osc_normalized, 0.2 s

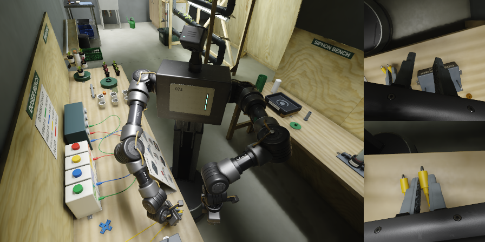R 483 13 43, -40 43 -81, 73 69 0, 13. L 562 159 235, -1 13 -99, 100 6 0, 29. Base. Camera 916 24 1071, -75 -6 -66, -13 99 6

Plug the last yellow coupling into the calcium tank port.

[0.020, -0.036, 0.202, -0.011, -0.013, -0.039, 0.99, 0.000, 0.000, 0.000, 0.000, 0.000, 0.000, 0.47, 0.000, 0.000, 0.000]
